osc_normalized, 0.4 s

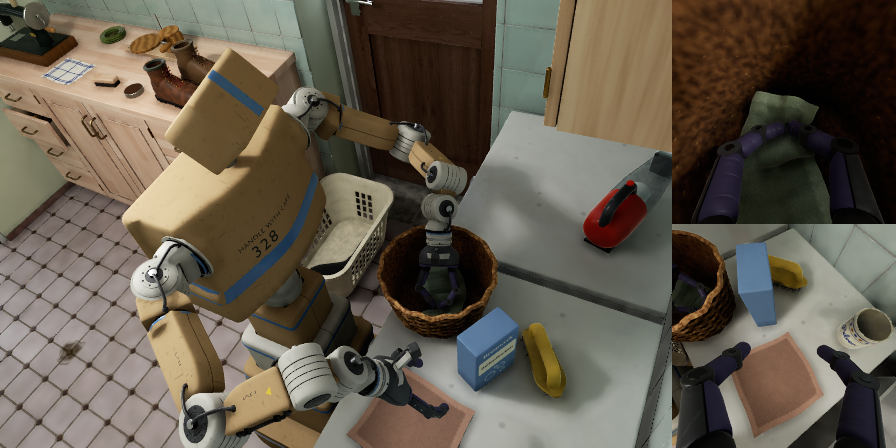R 530 -191 201, 40 47 -79, 77 -64 0, 78, tips 0 -48 146, 0 47 147. L 442 70 33, 21 -65 -73, -95 -31 0, 2, tips 0 12 143, 0 -7 141. Camera 727 -561 1139, -43 52 -74, 87 46 -18

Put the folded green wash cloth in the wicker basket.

[0.000, 0.000, 0.000, 0.000, 0.000, 0.000, -0.24, 0.000, 0.000, 0.000, 0.000, 0.000, 0.000, -0.011, 0.028, 0.129, 0.015, 0.004, -0.001, 0.93, 0.000, 0.034, 0.019, 0.000, -0.062, 0.038]
